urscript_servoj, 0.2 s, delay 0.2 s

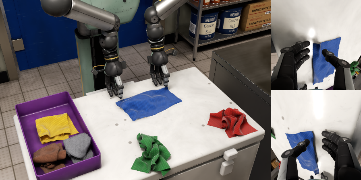R joints 111 16 -123 137 -66 -24 26, 407 -97 885, 36 -1 -93, -93 1 -36, 35, tips 0 -27 145, 23 25 147, 0 25 147, -23 25 147. L joints 112 20 -126 137 -63 -25 20, 419 118 886, 37 1 -93, 93 -2 37, 34, tips 0 27 145, 23 -25 147, 0 -25 146, -23 -25 147. Torso joints 716. Base. Camera 1491 -527 1780, -72 34 -60, 43 90 0
servoj([1.9334, 0.2719, -2.1551, 2.3832, -1.1557, -0.4203, 0.4608]) # right
rq_move(185) # right
set_thumb([0.000, -0.027, 0.145]) # right
set_index([0.023, 0.025, 0.147]) # right
set_middle([0.000, 0.025, 0.147]) # right
set_ring([-0.023, 0.025, 0.147]) # right
servoj([1.9608, 0.3435, -2.2064, 2.3889, -1.1080, -0.4434, 0.3517]) # left
rq_move(187) # left
set_thumb([0.000, 0.027, 0.145]) # left
set_index([0.023, -0.025, 0.147]) # left
set_middle([0.000, -0.025, 0.146]) # left
set_ring([-0.023, -0.025, 0.147]) # left
set_torso([0.716])
set_base([0.000, 0.000, 0.0000])

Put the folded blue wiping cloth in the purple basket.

servoj([1.9812, 0.3160, -2.1025, 2.4124, -1.1529, -0.2956, 0.4438]) # right
rq_move(164) # right
set_thumb([0.000, -0.032, 0.145]) # right
set_index([0.023, 0.030, 0.147]) # right
set_middle([0.000, 0.030, 0.147]) # right
set_ring([-0.023, 0.030, 0.147]) # right
servoj([2.0189, 0.3702, -2.1709, 2.4119, -1.1038, -0.3127, 0.3426]) # left
rq_move(166) # left
set_thumb([0.000, 0.032, 0.145]) # left
set_index([0.023, -0.030, 0.147]) # left
set_middle([0.000, -0.030, 0.146]) # left
set_ring([-0.023, -0.030, 0.147]) # left
set_base([0.000, 0.000, -0.0001])
